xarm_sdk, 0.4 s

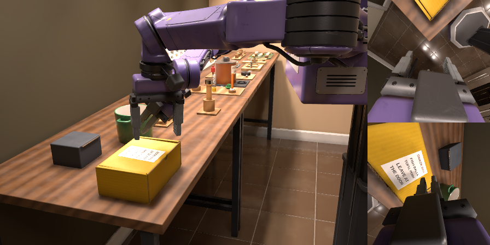R 543 74 157, 63 -16 -76, 72 -24 65, 15. L 449 300 231, 6 -4 -100, -91 -42 -4, 80. Base. Camera 278 1029 508, 14 -93 -33, -99 -14 -3
right.set_servo_cartesian([542.5, 73.6, 157.1, 139.7, -2.0, 73.3])
right.set_gripper_position(135)
left.set_servo_cartesian([448.8, 299.6, 231.0, -178.0, -3.3, -65.3])
left.set_gripper_position(724)
base.move(0.0, 0.0, 0.0)

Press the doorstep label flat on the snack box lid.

right.set_servo_cartesian([451.9, 36.8, 199.3, 143.8, -4.6, 64.0])
right.set_gripper_position(723)
